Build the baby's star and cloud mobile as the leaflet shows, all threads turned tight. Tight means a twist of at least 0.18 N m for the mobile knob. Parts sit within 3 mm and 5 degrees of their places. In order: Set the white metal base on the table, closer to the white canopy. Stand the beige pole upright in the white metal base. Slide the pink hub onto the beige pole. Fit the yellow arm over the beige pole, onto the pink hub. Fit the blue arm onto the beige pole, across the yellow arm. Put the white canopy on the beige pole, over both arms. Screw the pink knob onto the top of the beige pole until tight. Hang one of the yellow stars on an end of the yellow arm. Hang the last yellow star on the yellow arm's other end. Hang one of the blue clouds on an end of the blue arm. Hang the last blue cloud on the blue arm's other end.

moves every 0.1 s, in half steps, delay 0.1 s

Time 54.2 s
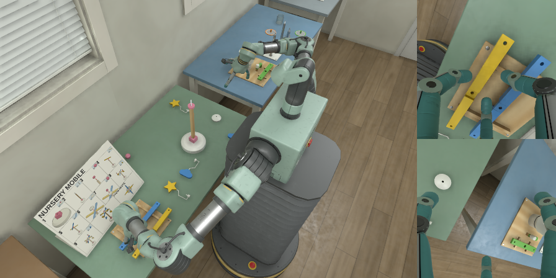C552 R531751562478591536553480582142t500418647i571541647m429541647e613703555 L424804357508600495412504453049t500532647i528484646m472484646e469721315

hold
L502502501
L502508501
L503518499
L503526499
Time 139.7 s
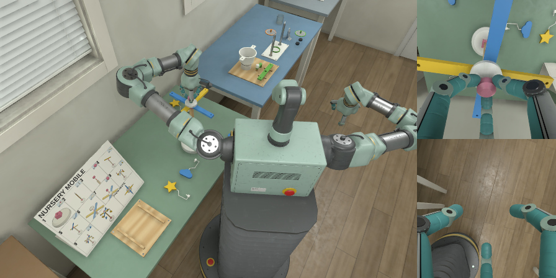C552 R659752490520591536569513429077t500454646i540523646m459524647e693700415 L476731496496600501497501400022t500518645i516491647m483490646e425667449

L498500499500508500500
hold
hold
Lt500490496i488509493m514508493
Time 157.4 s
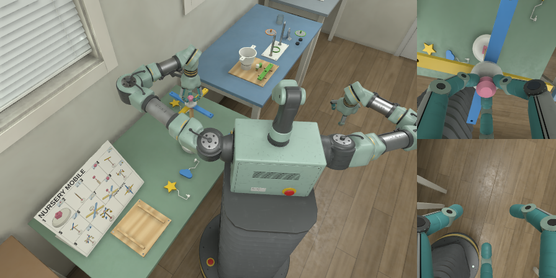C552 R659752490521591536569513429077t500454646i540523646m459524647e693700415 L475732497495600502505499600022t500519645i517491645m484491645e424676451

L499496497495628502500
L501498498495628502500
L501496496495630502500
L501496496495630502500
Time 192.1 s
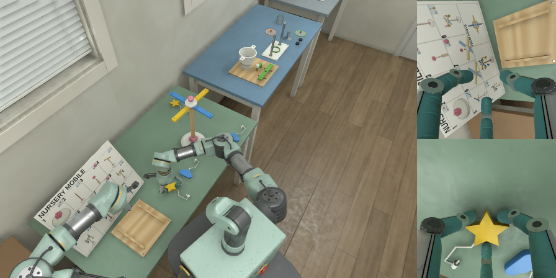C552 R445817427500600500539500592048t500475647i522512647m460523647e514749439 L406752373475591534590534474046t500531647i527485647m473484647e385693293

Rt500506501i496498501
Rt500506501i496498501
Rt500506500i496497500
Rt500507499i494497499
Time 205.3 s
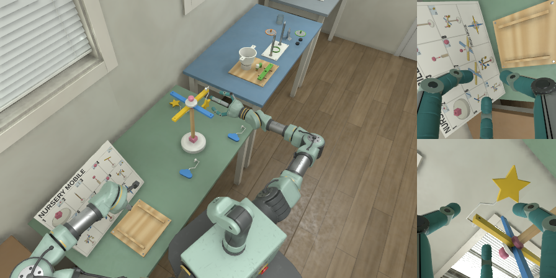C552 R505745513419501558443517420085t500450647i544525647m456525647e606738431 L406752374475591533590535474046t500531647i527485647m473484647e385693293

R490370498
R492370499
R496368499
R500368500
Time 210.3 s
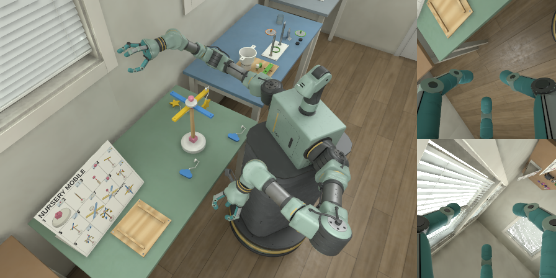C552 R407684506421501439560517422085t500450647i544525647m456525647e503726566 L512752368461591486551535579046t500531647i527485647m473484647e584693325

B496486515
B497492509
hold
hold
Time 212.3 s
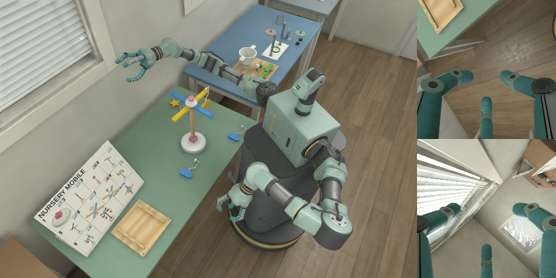C552 R405696503423502436563517424085t500450647i544525647m456525647e500739568 L515765370461591484548535581046t500531647i527485647m473484647e587706329

R503542497e496548494 L503544499e497550501
R503546497e495550496 L503548499e497552501
R503546499e495552496 L503548499e497552501
R504548500e495552496 L503548499e497552501
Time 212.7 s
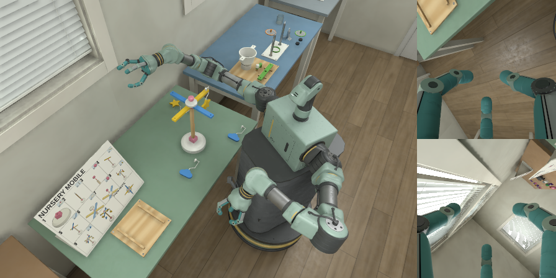C552 R405705503423502436563517424085t500450647i544525647m456525647e500748568 L516774370461591484548535581046t500531647i527485647m473484647e587715329

R504540500e494550493 L503540499e499548502
R504526500e493540491 L503528499e499538502
Le499522502
hold
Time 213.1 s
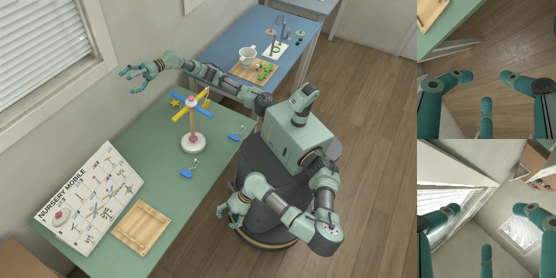C552 R405712503423502436563517424085t500450647i544525647m456525647e499755567 L516780370461591484548534581046t500531647i527485647m473484647e588722329

hold
L502498501
hold
hold
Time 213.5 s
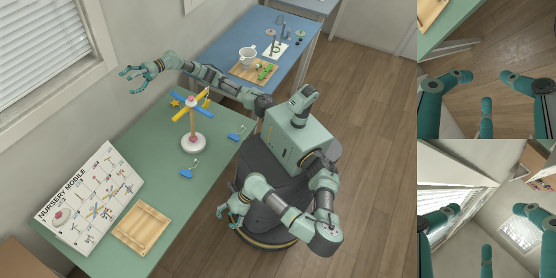C552 R405712503423501436563517424085t500450647i544525647m456525647e499755567 L516780370461591484548535581046t500531647i527485647m473484647e588722329

R497502503505500498500t500507500i494496500m506496500
R489510511509500493500t500512500i490494500m510494500
R482534525519500488500t500512500i490494500m510494500
R478562541528498483500t500503499i496498499m504497499
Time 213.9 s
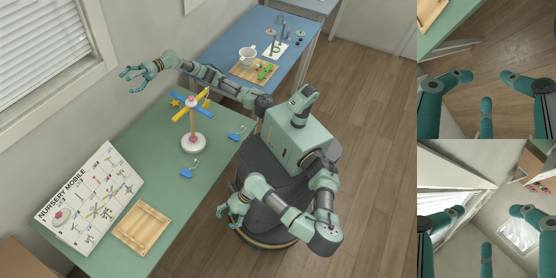C552 R403714505423507436564518425066t500460647i536521647m464521647e498754566 L515780370461591484548535581046t500531647i527485647m473484647e588722329

R483586558536498477500t500508498i489494498m511494498
R492598567540496474500t500503500i498499500m502499500
R506604575540496474500t500508499i492496499m507496499
R516604577540496474500t500498501i502501501m498501501
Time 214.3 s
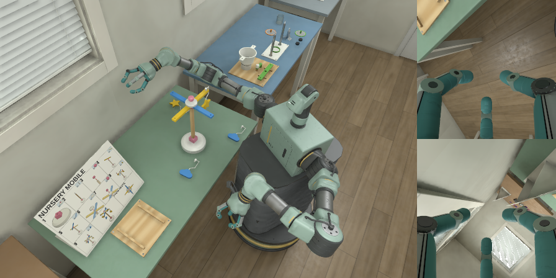C552 R401732516427532439568525431053t500466646i530517646m470517646e500752568 L515780370461591484548535581046t500531647i527485647m473484647e588722329

R526602580540494474500m498501501
R534598581540494472500
R541594584538492472500
R546590583538492472500
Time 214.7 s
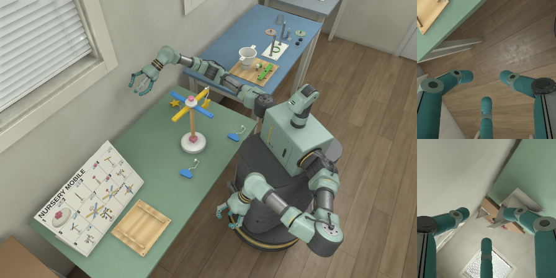C552 R406751531436556447575529441057t500463647i531518647m469518647e504752572 L515780370461591484548535581046t500531647i527485647m473484647e588722329

R550588583538490472500
R555586582539490470500
R557584581537490469500
R560580580537488469500
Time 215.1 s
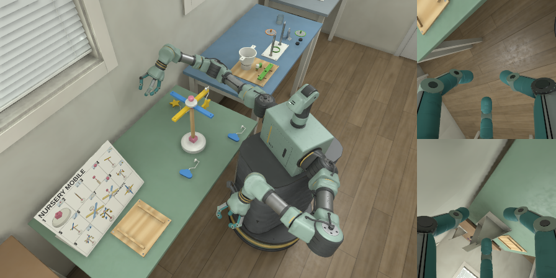C552 R415767546451577459583527452057t500463647i531518647m469518647e508751576 L515780370461591484548535581046t500531647i527485647m473484647e588722329

R562580581535488468500
R564578579535488468500
R566578576535486468500
R566578574535486468500
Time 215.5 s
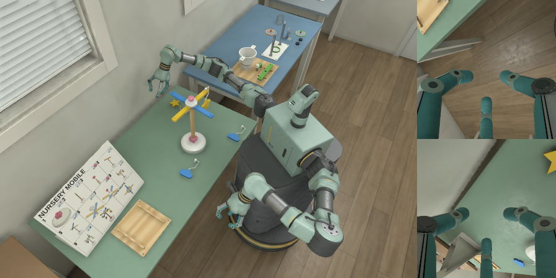C552 R426782560469592474591520463057t500463647i531518647m469518647e510752578 L515781370461591484548535581046t500531647i527485647m473484647e588722329

R565580571533486468500
R564582569532486467500
R560586563529486468500
R554588554526488471500
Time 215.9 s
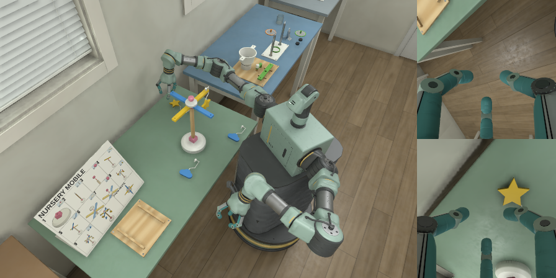C552 R437797573489599491596508474057t500463647i531518647m469518647e513753580 L516781370461591484548535581046t500531647i527485647m473484647e588722329

R541576539519492477500
R527558525514494486500
R513532511
hold
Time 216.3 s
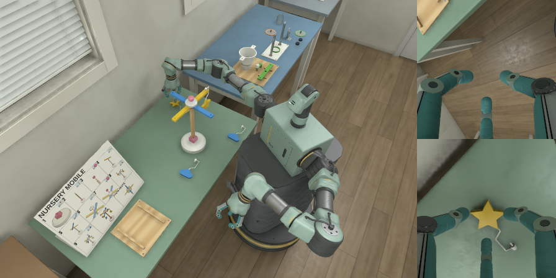C552 R443809579500600500598500479057t500463647i531518647m469518647e513755580 L515781370461591484548535581046t500531647i527485647m473484647e588722329

hold
R503498499
hold
hold
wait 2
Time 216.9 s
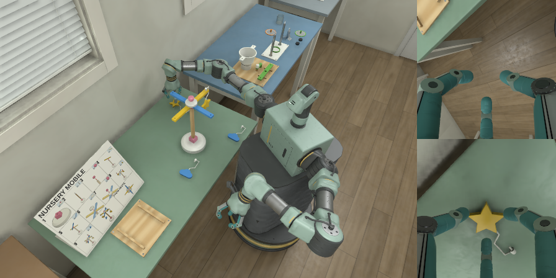C552 R443809579500600500598500479057t500463647i531518647m469518647e513755580 L515781370461591484548535581046t500531647i527485647m473484647e588722329

hold
R501494498
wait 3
Rt500509500i495497500m493504500
hold
Rt500509499i495497500m493504500
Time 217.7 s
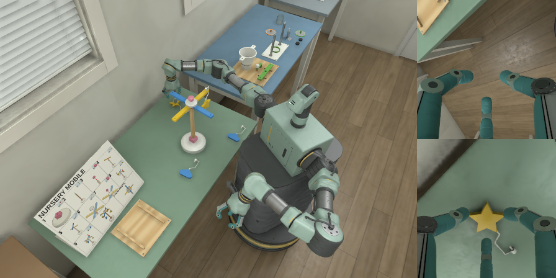C552 R442809579500600500598500479055t500467647i529517647m466520647e513755580 L515781370461591484548535581046t500531647i527485647m473484647e588722329

Rt500504500i495497500m494504500
Rt500502500
Ri497498500m497502500
hold
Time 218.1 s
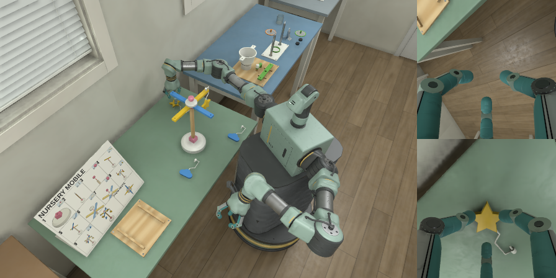C552 R442809579500600500598500479052t500473647i524514647m459524647e513755580 L515781370461591484548535581046t500531647i527485647m473484647e588722329

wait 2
R503502499
R502508501
R502518501
R504524501
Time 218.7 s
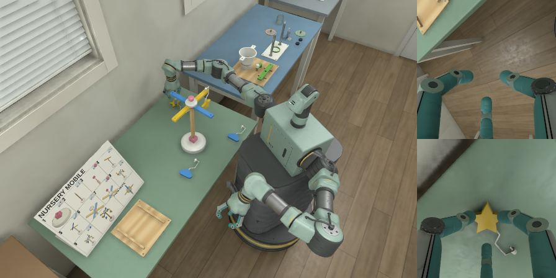C552 R442810579500600500598500479052t500474647i523513647m458524647e513755580 L515781370461591484548535581046t500531647i527485647m473484647e588722329

R504530500
R504530500
R503524499
R503516499
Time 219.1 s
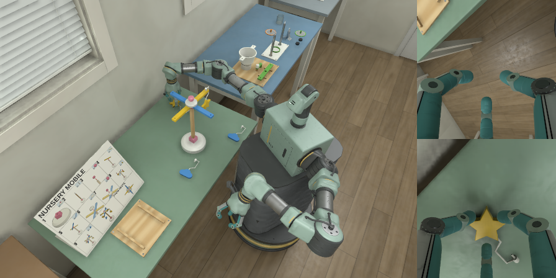C552 R443816579500600500598500479052t500474647i523513647m458524647e513756580 L515781370461591484548535581046t500531647i527485647m473484647e588722329

R503508499
hold
hold
Rm499500500
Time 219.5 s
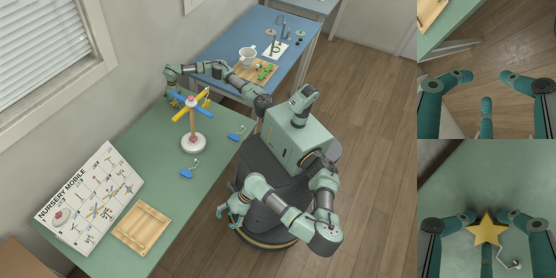C552 R443818579500600500598500479051t500474647i523513646m458524647e513756580 L516781370461591484548535581046t500531647i527485647m473484647e588722329

Rm498500500
Rt500506501i496498501m507496500
Rt500505501
Rt500504501m506496500
Rt500500501i499500501
Rt500498501i501501501
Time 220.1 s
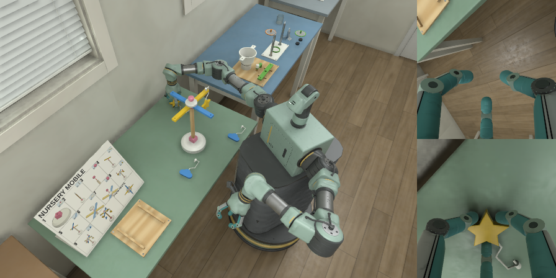C552 R443817579500600500598500479041t500478648i520512648m464520647e513756580 L516781370461591484548535581046t500531647i527485647m473484647e588722329

R503500499498500499500t500497501i502502501
Ri503503501
hold
hold
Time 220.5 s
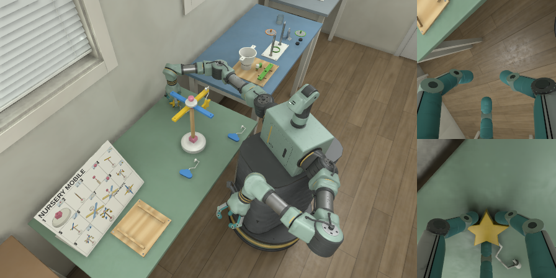C552 R443817579500600500598500479042t500478648i520512648m465520647e513756580 L516781370461591484548535581046t500531647i527485647m473484647e587722329

hold
Rt500499500i501501500
Rt500501500i499500500
R503496499t500498500i501501500m499501500
R503488499t500497500i503501500m497502500
R503478499t500495500i504502500m496502500
R503466499t500489500i510506500m493504500
R503460499t500487499i510506499m493504500
R502460501m496502500
